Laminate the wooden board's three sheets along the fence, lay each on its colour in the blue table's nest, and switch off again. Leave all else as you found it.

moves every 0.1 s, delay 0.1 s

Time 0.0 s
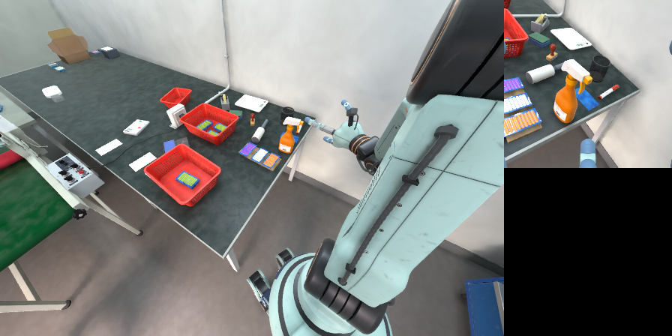C552 R568595378470520593594525524142t500418647i571541647m429541647e551510289 E467552

hold
R493502503498496499500
R483504507496491498500
R473507512493486497500
R464509516490481496500
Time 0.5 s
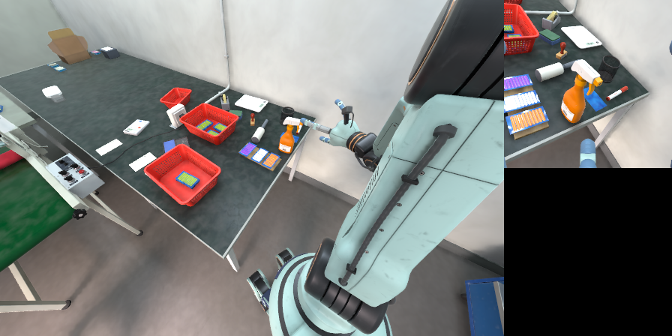C552 R563596380462524589592525532142t500418647i571541647m429541647e551510289 E467552

R459511519489478494500
R458513519489477492500
R459514519490478491500
R459516519491479490500
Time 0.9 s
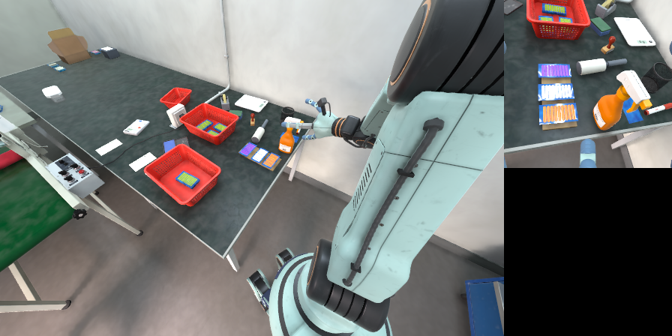C552 R547601387442540571581523553142t500418647i571541647m429541647e550512294 E467552

R459519519491479488500
R460522521492480486500
R462525523495481485500
R463527524497482484500
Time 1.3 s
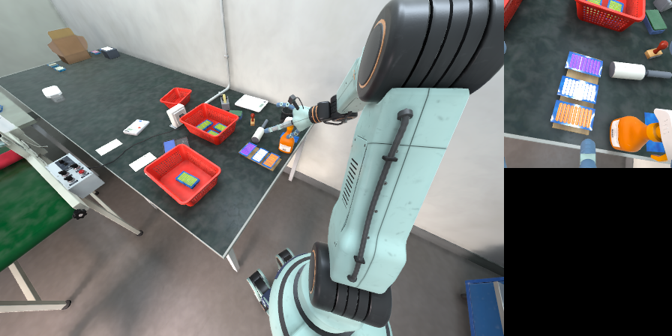C552 R529610395433559544565518574142t500418647i571541647m429541647e548517305 E467552

R464530525498483484500
R466532525500485485500
R469532525502486485500
R469533527504487485500
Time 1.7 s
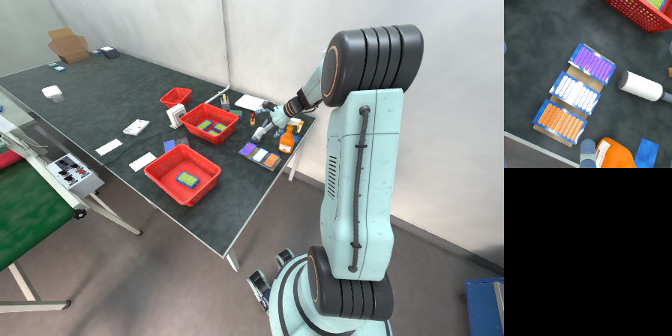C552 R511626407441577524544506590142t500418647i571541647m429541647e542527318 E467552

R470534527505488486500
R470535527506489487500
R470535526508490488500
R471534526509490489500
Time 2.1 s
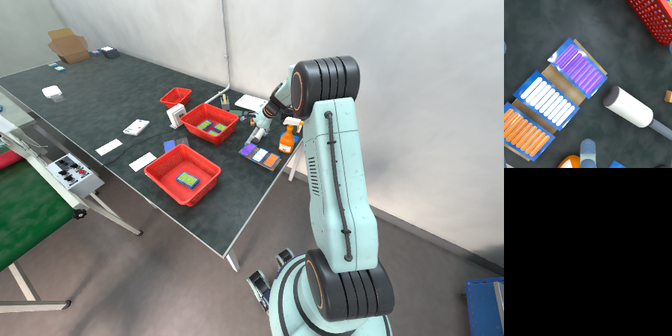C552 R500639417453586520528493596142t500418647i571541647m429541647e534540330 E467552

R476529522508492491500
R482523517506494493500
R490513510503497496500
R496505504502499498500
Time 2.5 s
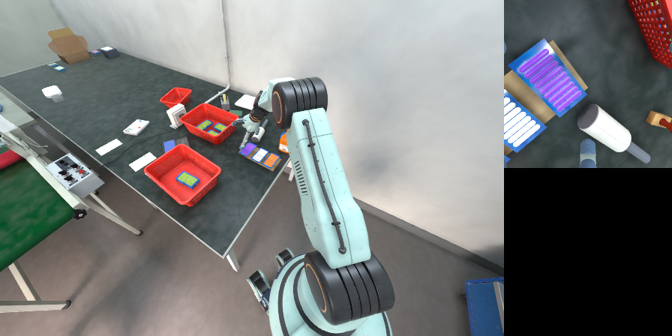C552 R488652427463590524513479597142t500418647i571541647m429541647e527552338 E467552

hold
hold
R500501500
R500509501
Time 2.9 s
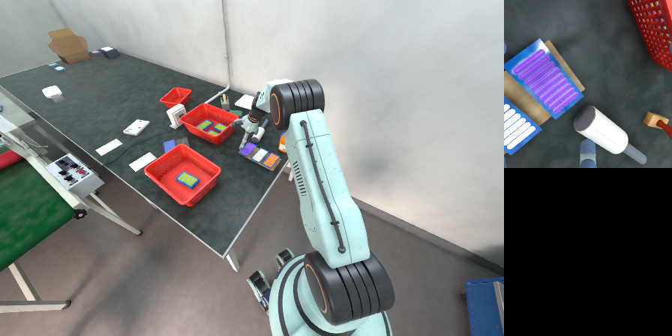C552 R488653428464590525512478597142t500418647i571541647m429541647e525554338 E467552

R501517501
R501522502
R501524503
R501521502
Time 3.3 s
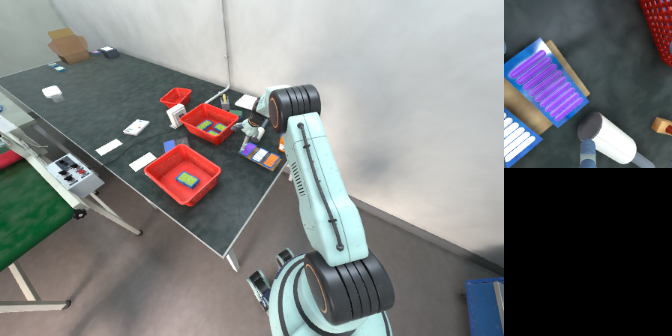C552 R488661429464590525513478597142t500418647i571541647m429541647e525558340 E467552

R501516502
R500509501
hold
hold
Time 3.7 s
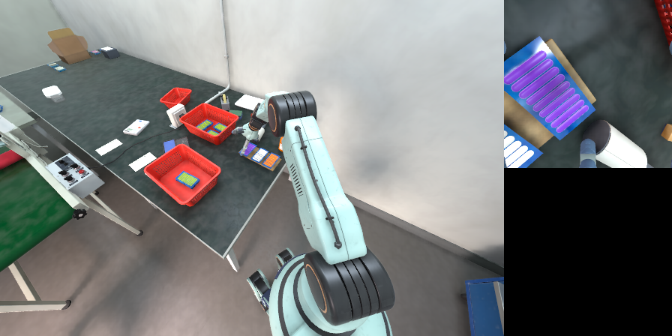C552 R488667429464590525513478597142t500418647i571541647m429541647e525562342 E467552

hold
R500505500
R500510500
R500512500
R500511500
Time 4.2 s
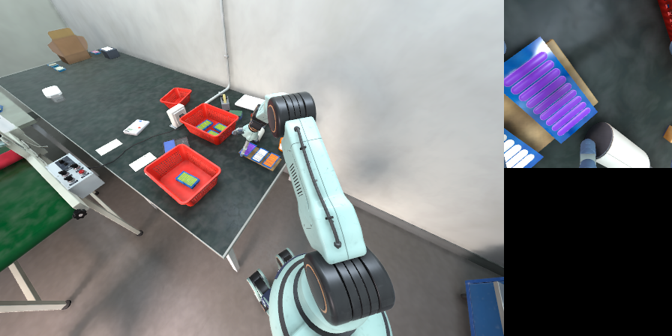C552 R488668429464590525513478597142t500418647i571541647m429541647e525564343 E467552

R500506500
R500502500
hold
hold
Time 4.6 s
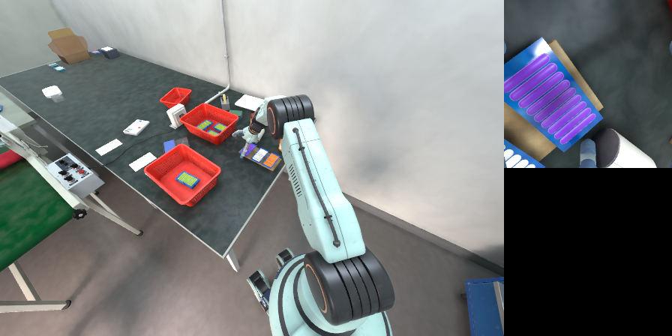C552 R488672429464590525513478597142t500418647i571541647m429541647e525566344 E467552

Rt500505500i495497500m505497500
Rt500506501i498499501m502499501
Rt500501500
Rt500503499i497498499m503498499
Rt500503499i497498499m503498499
hold
Rt500503500i497498499m503498499
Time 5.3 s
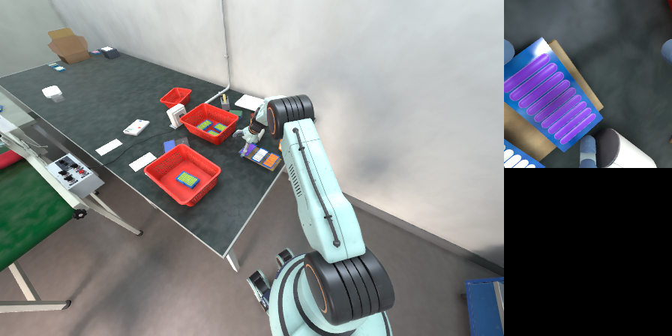C552 R488672429464590525513478597135t500425647i565538647m435537647e525566344 E467552

Rt500500501i498499501m502499501
Ri498499501m502499501
Rt500499500i498499500m502499500
Rt500501500i498499500m502499500
Rt500501500
Rt500501500i499500500
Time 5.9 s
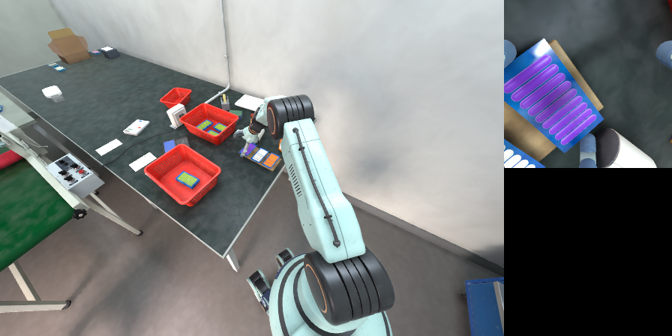C552 R488672429464590525513478597128t500426647i562535647m438535647e525566344 E467552

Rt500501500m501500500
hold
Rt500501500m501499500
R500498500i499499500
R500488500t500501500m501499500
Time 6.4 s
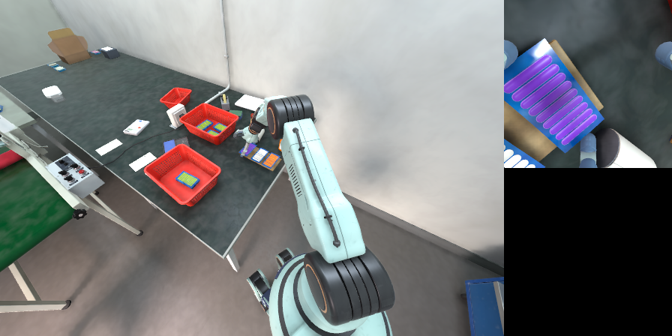C552 R488672429464590525513478597126t500427647i561535647m439535647e525566344 E467552

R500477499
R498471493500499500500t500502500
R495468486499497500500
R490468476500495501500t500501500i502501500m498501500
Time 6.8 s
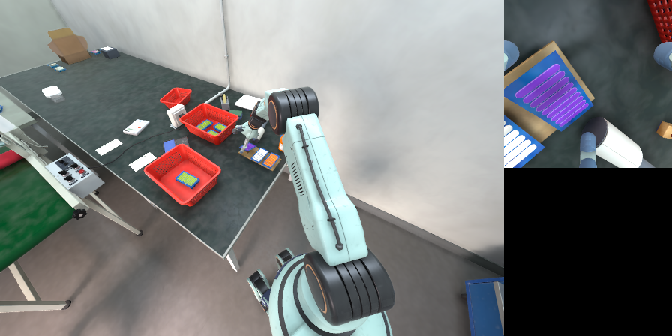C552 R488661427464590525512478597124t500429647i560535647m440535647e525559341 E467552

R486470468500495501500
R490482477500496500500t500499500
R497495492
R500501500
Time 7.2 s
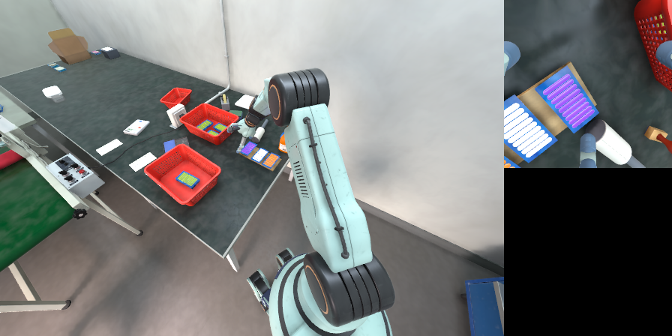C552 R484651418462589523506477597127t500429647i562536647m438536647e524546334 E467552

hold
hold
R503505507500501500500t500493500i506504500m494503500
R506511515
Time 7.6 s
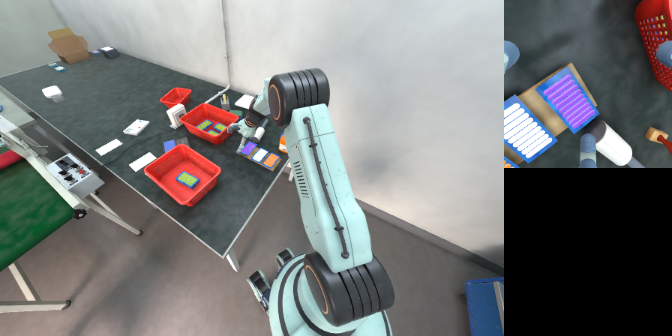C552 R484652417462589523505478597127t500428647i562536647m438536647e524546333 E467552

R508514518500502500500
R508514519500502500500
R508514519500502499500
R508515518500502499500
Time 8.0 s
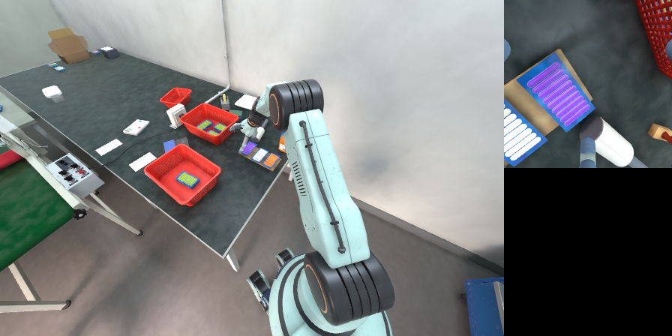C552 R487658426462590523508478597141t500421647i568540647m432539647e525554338 E467552

R505515513
R503515507
R501514503
R500513500
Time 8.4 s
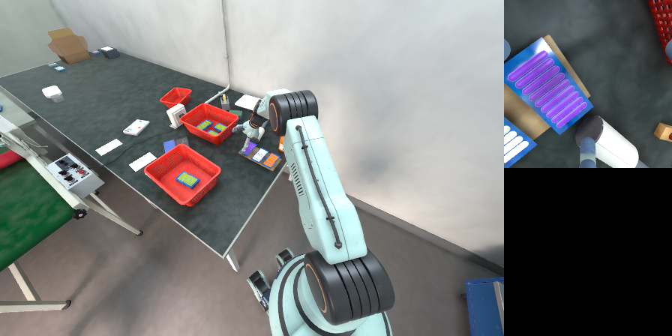C552 R489664430463590524509478597141t500421647i568540647m432539647e526562342 E467552

R500512500
R500511500
R500509500
R500508500
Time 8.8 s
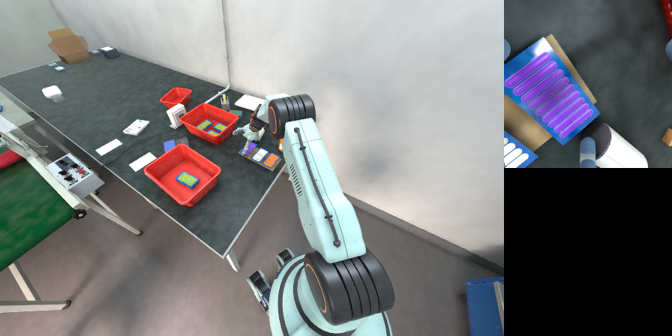C552 R489669430463590524509478597141t500421647i568540647m432539647e526565344 E467552

R500505500
R500502500
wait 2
Rt500505500i496498500m504498500
hold
Rt500505500i497498500m504498500
Ri497498500m503498500
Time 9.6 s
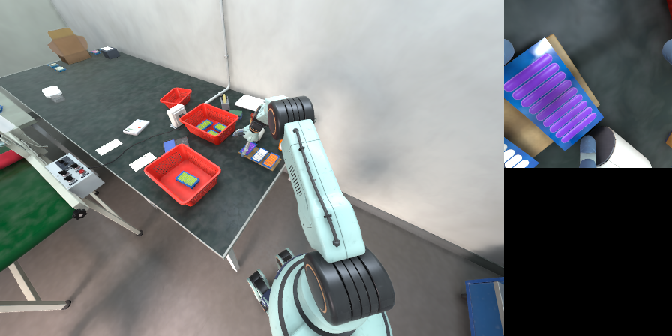C552 R489671430463590524509478597132t500426647i564537647m436537647e526567344 E467552

Rt500502500i497498500m503498500
Rt500502500
Rt500501500i501500500m500501500
Rt500499500i501500500m501500500
R500494500t500499500i500499500m501499500
R500482500
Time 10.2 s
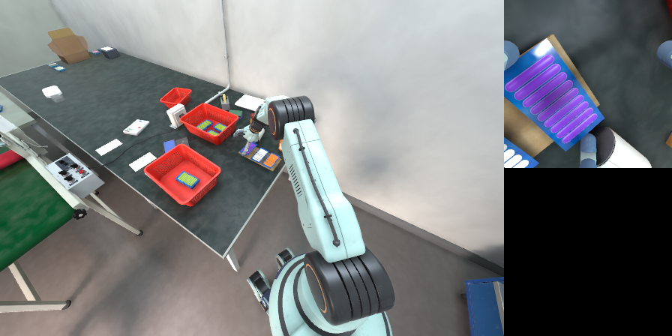C552 R489671430463590524509478597128t500428647i562536647m438536647e525567344 E467552

R499473496t500501500i498499500m501499500
R496469490500499500500t500502500
R492469481500497501500i500501500
R494480484
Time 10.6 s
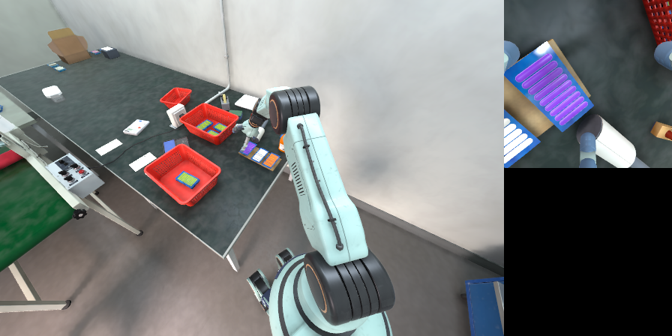C552 R488659427463590524508477597124t500429647i560535647m440535647e525559341 E467552

R498494494499499500500i499500500m501500500
Ri499499500
hold
Rm499500500
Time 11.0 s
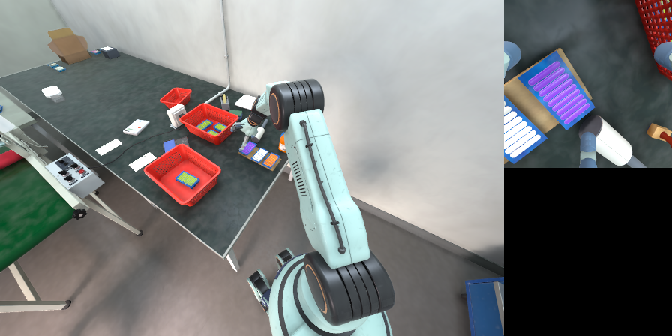C552 R487656424462590523507478597123t500430647i560535647m440535647e525553338 E467552

R501501501t500492500i508504500m492504500
R502506507500501500500
R504511512500502500500i506504499
R504514513
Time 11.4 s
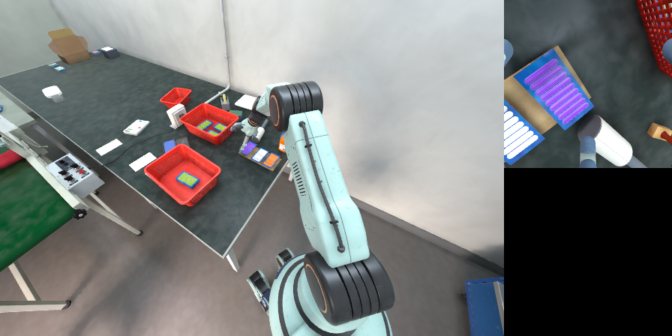C552 R487658427462590523508478597139t500422647i567538647m433539647e525555339 E467552

R504514511500501500500
R503515507
R501514503
R500512501501501500500
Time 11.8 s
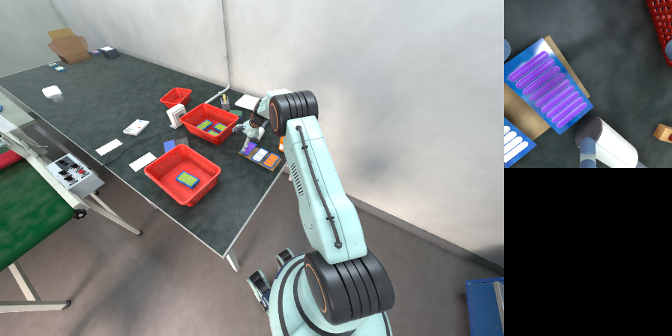C552 R489664430463590523509479597141t500422647i568539646m432539647e526562343 E467552

R500512500
R500511500
R500510501
R500510500
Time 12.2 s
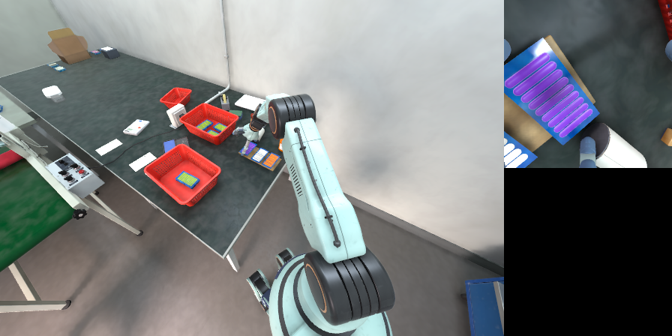C552 R489669431463590524510478597141t500422647i568539646m432539647e526565344 E467552

R500509500
hold
hold
hold
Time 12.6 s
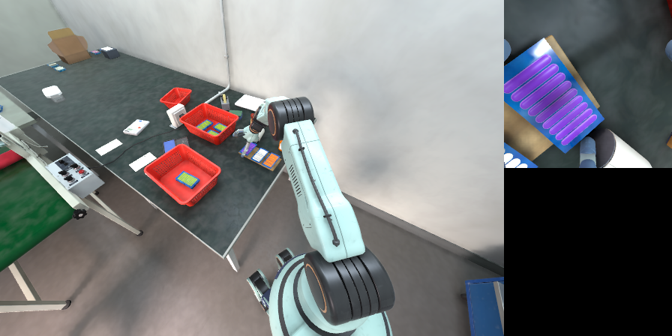C552 R489672431463590524510478597141t500422647i568539646m432539647e526567345 E467552

hold
Rt500505500i495497501m504498500
Ri495497501
Ri496497500
Rt500502500i497498500m503498500
Rt500502500i497498500m503498500
Rm503498500
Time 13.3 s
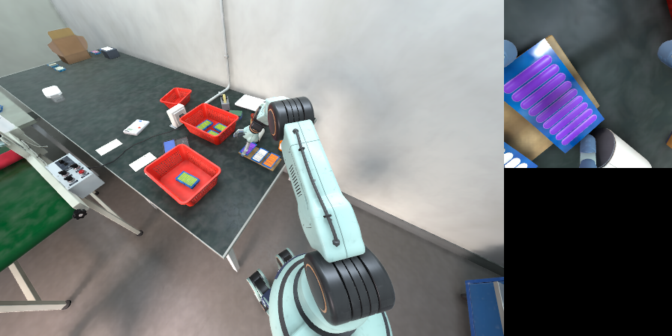C552 R489672431463590524510478597130t500427647i562536647m437536647e526567345 E467552

Rt500503500
Rt500499500
hold
Rt500500499i499499500m501499500
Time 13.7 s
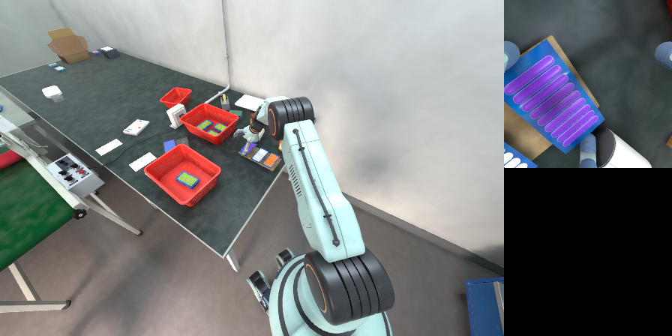C552 R489672431463590524510478597125t500429647i561535647m439535647e526567345 E467552

Rt500501500
Rt500502500i498499500m501499500
Rm502499500
R500499500t500502500
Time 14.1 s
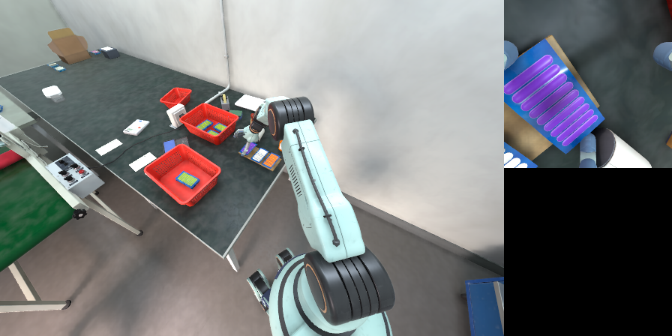C552 R489672431463590524510478597125t500428647i560534647m439535647e526567345 E467552

R500494500
R500487500t500502500
R500480499i499499500m501499500
R499475497
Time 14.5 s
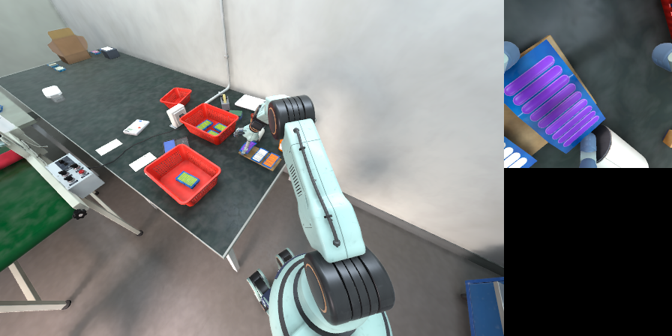C552 R489669431463590524510478597122t500429647i559534647m441535647e526565344 E467552

R496472489499498500500m502498500
R492471479500496500500t500501500i499500500
R487472470500495500500
R484473463500494501500
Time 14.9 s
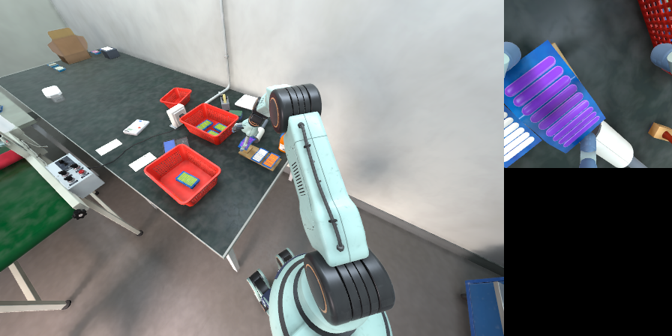C552 R487657426462590523507478597120t500430647i558533647m442534647e525555339 E467552

R483476459500493501500
R483478457500493501500
R482480456500493501500
R482483456499493501500
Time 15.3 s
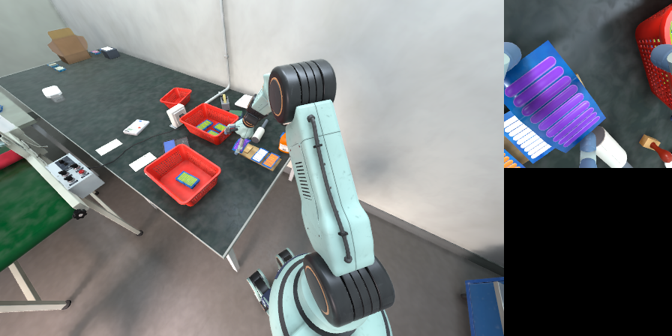C552 R480646408459589521498476597120t500430647i558533647m442534647e523539327 E467552

R481485455499493501500
R482488455500493501500
R482488454500492501500
R482488455499492501500
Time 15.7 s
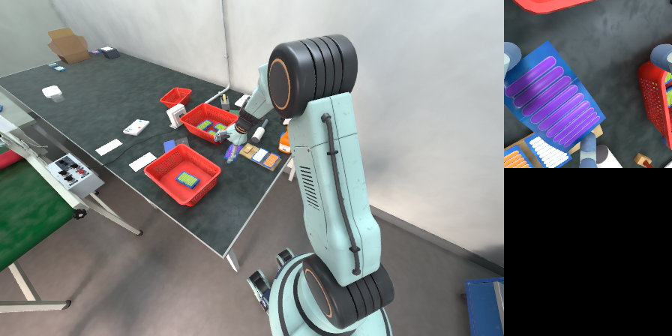C552 R472639388456588517488476596120t500430647i558533647m442534647e522528315 E467552

R481488455499493502500
R481488454500493502500
R482488455500493501500
R483489458500493501500
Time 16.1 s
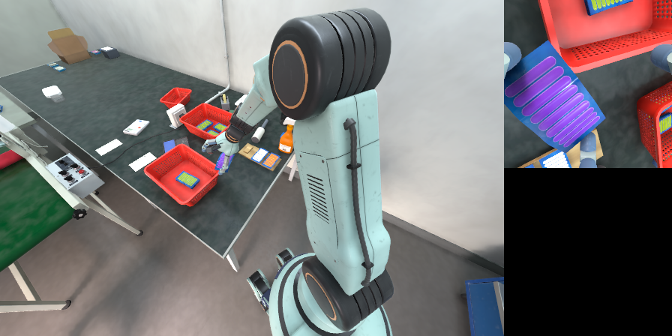C552 R464634368452587512479475594120t500430647i558533647m442534647e522520303 E467552

R487492468499494501500
R491495479499496501500m500499500
R496498490
hold
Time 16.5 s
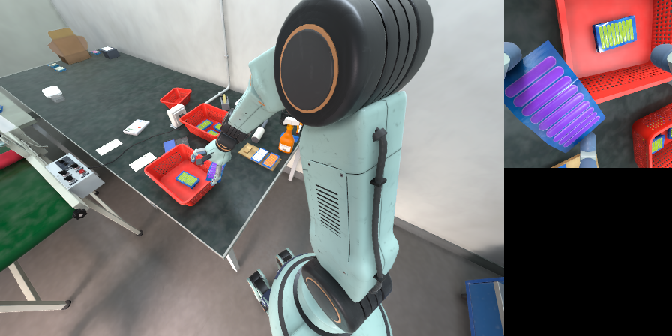C552 R458630353451587508471475592120t500430647i558533647m442534647e522516295 E467552

hold
hold
hold
E503500
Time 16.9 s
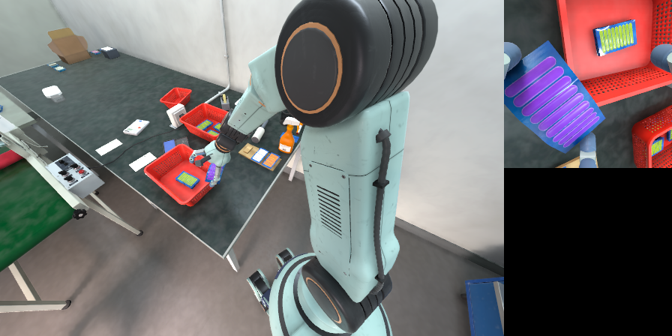C552 R458630352450586508471475592120t500430647i558533647m442533646e522516295 E467552

E517498
E542495
E572492
E602489
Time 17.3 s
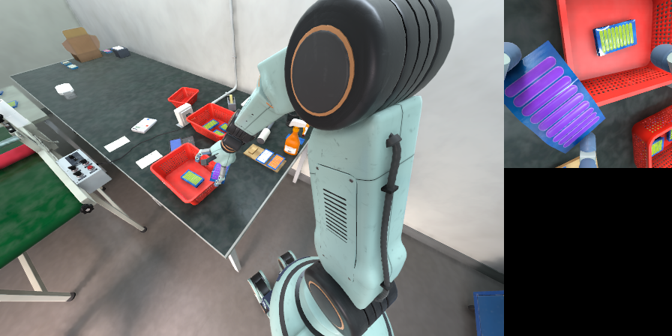C552 R466630355451586511477475594120t500430647i558533647m442533646e527516293 E471551

E627487
Rm501500500 E646485
E657483
E661483
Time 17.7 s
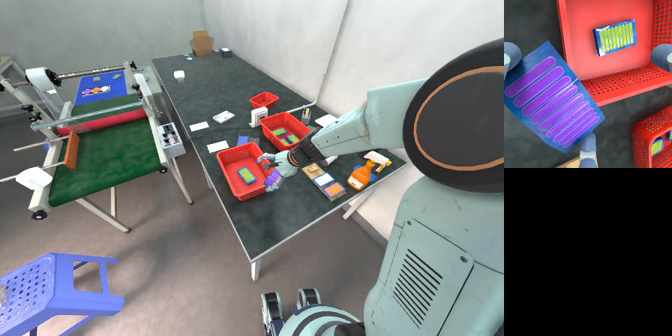C549 R530631356462586533526475593120t500430647i558533647m442534646e553517272 E500548

E657483
E645485
E624487
Rm500499500 E597490
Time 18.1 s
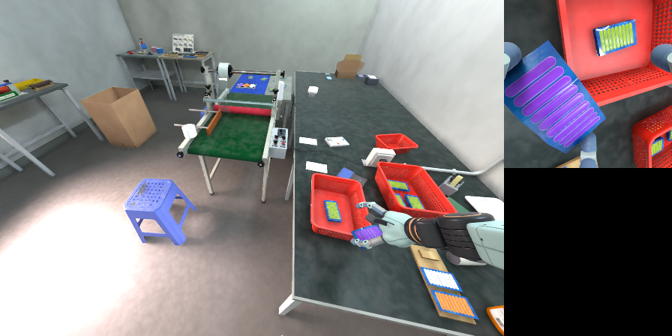C544 R603633308492586550579475556120t500430647i558533647m442534646e568518228 E539544

E565493
hold
hold
hold
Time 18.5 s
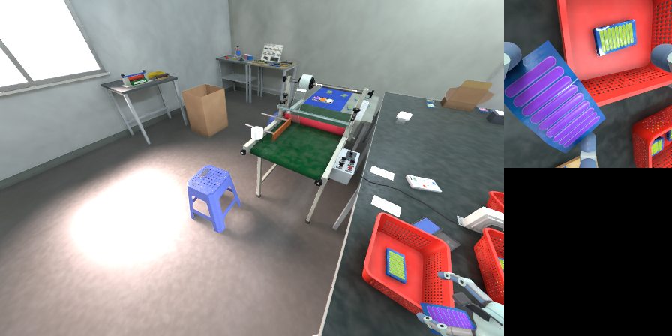C542 R622633269509586549593475527120t500430647i558533647m442534646e564519206 E558542

hold
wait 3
B499501501
B497504504
B493509508
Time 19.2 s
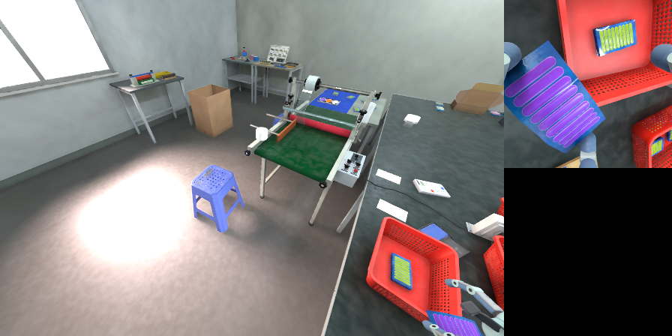C542 R624634266510586549594475524120t500430647i558533647m442534646e563519204 E560542

B489515512
B485520517
B481523521
B478527524
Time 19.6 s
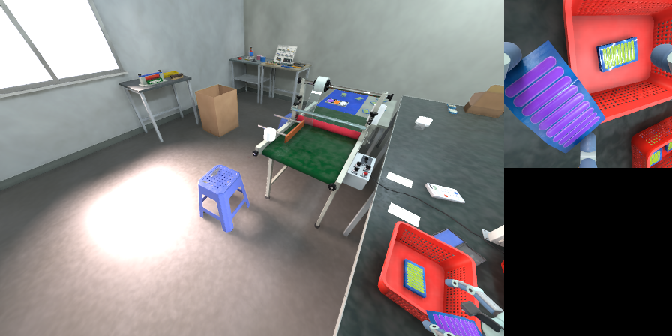C542 R623634266510586549594475524120t500430647i558533647m442534646e563519204 E560542

B476530526
B474533529
B473534530
B472535530
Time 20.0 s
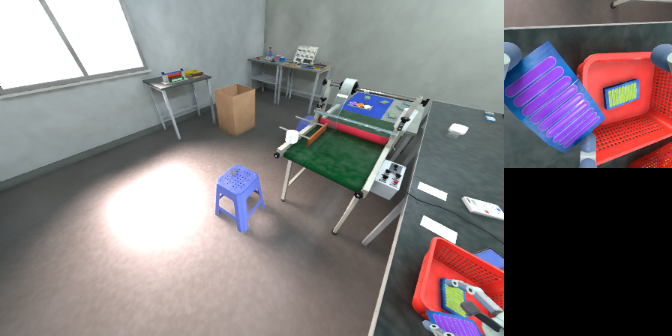C542 R623634266510586549594475524120t500430647i558533647m442534646e563519204 E560542

B471536532
B471535532
B472534531
B475532528
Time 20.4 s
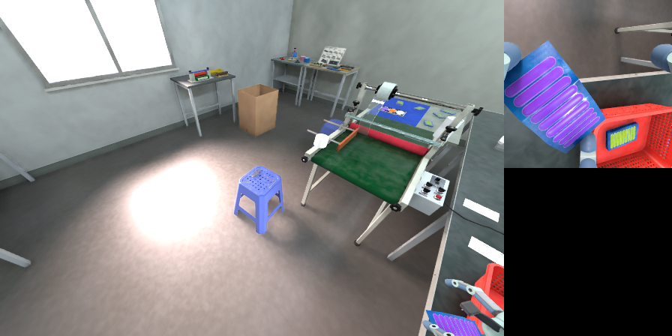C542 R623634266510586549594475524120t500430647i558533647m442534646e560519205 E560542

B477529525
B479526523
B482522520
B486518516
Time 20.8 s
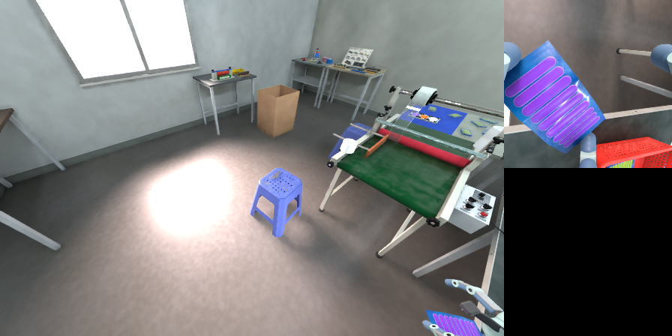C542 R624634266510587549594475524120t500430647i558533647m442534646e563519204 E560542

B490514512
B493509508
hold
B502502500
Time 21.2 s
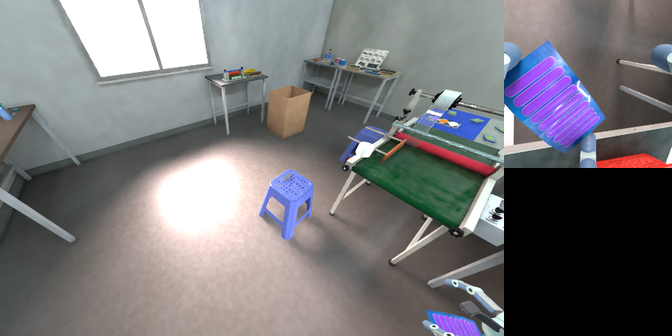C542 R624633266510586549594475524120t500430647i558533647m442534646e563519204 E560542

B507504500
B512507500
B517509500
B522512500
